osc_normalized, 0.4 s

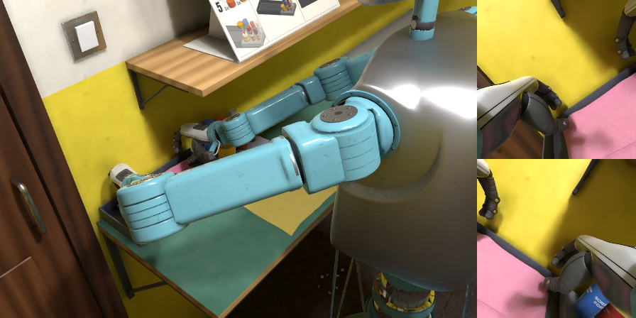R 624 118 84, 44 17 -88, 89 -1 45, 31, tips 15 24 125, 21 70 125, 4 70 125. L 628 310 84, 44 -18 -88, -89 1 -45, 31, tips 15 -24 124, 21 -70 125, 4 -70 125. Base. Camera -217 738 813, 57 -57 -60, -75 -66 -9

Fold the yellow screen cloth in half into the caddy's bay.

[-0.191, 0.003, 0.120, -0.002, 0.102, -0.001, 0.18, -0.001, -0.022, 0.000, 0.000, 0.018, 0.000, 0.000, 0.023, 0.000, -0.192, 0.006, 0.121, 0.002, 0.098, -0.004, 0.18, -0.001, 0.026, 0.000, 0.000, -0.018, 0.000, 0.000, -0.014, 0.000, 0.000, 0.000, 0.000]
